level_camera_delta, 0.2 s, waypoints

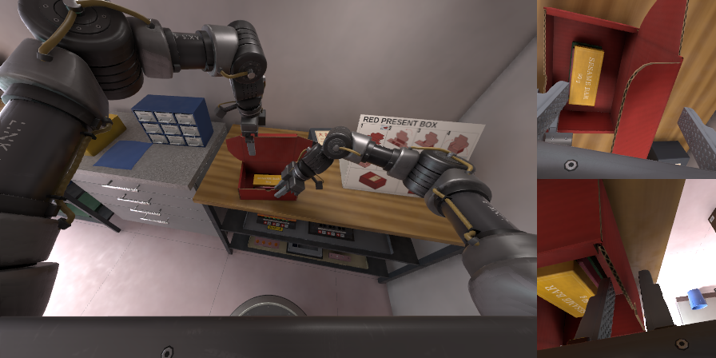R 38 559 408, -56 83 1, -2 0 -100, 26. L -52 385 510, 1 97 23, 3 -23 97, 110. Base. Head 0 50. Camera 623, 0 77 64, 100 0 0

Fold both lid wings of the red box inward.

R511483499500500500504 L487482506497523502493
